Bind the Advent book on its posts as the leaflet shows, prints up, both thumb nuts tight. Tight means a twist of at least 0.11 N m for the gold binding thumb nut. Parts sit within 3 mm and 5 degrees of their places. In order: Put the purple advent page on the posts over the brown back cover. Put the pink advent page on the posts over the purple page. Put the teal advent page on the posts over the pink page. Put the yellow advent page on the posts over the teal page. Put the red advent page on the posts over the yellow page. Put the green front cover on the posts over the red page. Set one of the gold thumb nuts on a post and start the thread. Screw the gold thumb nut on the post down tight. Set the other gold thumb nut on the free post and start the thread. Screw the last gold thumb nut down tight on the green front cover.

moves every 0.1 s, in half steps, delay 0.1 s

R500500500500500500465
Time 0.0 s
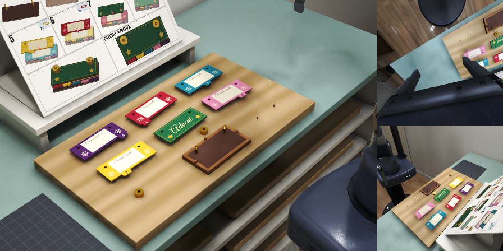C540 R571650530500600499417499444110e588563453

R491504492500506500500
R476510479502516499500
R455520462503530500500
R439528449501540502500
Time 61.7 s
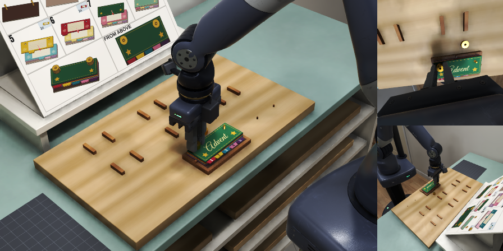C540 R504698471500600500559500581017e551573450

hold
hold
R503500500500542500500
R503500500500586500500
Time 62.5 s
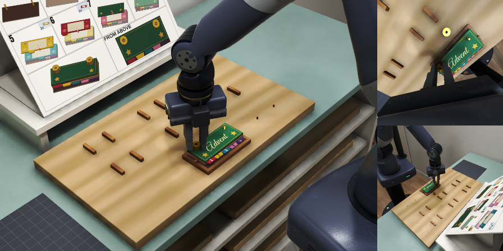C540 R504699471500600500599500514017e550573450

R503500500498606501500
R503500500500608500500
R503500500500606500500
R502500499500604503500
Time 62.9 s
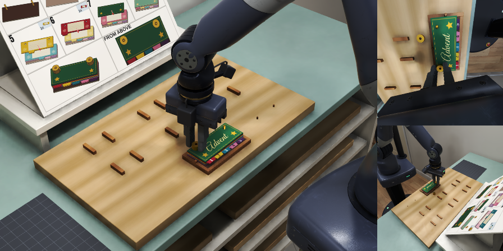C540 R504699471500600500573500432017e550573450

R502500499500604503500
R503500500498606501500
R503500500498608501500
R503500500500606500500
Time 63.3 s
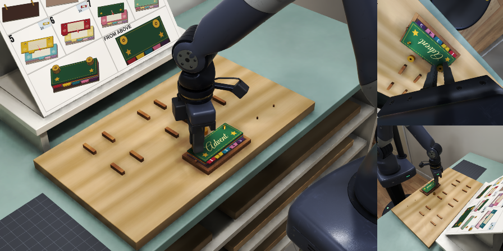C540 R504699471500600500514500401017e551573450

R502500499500604500500
R500500500498604501500
R501500502498606501500
R501500502500606503500
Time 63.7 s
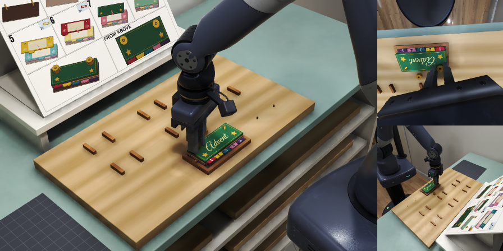C540 R504699471500600500440500420017e550573450

R503500500501606502500
R503500500500606500500
R503500500498606501500
R503500500498606501500
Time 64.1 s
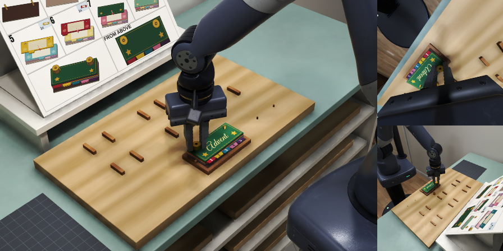C540 R504699471500600500401500486017e550573450

R503500500498604501500
R503500500501606502500
R503500500501606502500
R503500500498606501500
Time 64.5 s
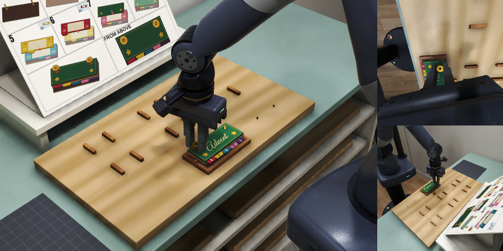C540 R504699471500600500427500568017e550573450

R503500500498604501500
R503500500500604500500
R503500500500604500500
R503500500500598500510
